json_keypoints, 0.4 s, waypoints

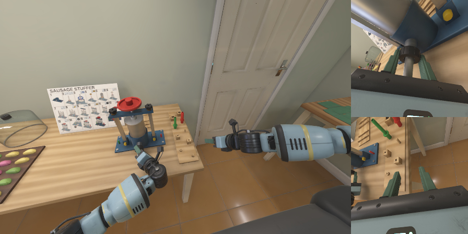R 525 -283 873, 67 28 -69, 14 -96 -26, 44. L 583 98 816, 87 44 -22, 0 -45 -89, 44. Base. Head -12 40. Camera 177 -17 1364, 75 -16 -64, -21 -98 0
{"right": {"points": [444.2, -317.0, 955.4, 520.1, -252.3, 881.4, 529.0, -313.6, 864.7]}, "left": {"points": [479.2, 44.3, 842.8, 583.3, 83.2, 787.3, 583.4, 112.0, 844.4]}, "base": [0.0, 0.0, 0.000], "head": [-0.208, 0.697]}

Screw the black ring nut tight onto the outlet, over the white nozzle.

{"right": {"points": [444.4, -317.1, 955.2, 520.3, -252.5, 881.1, 529.2, -313.7, 864.5]}, "left": {"points": [479.0, 44.1, 842.7, 582.9, 79.8, 781.3, 583.2, 114.5, 848.9]}, "base": [-0.1, 0.0, 0.000], "head": [-0.210, 0.696]}
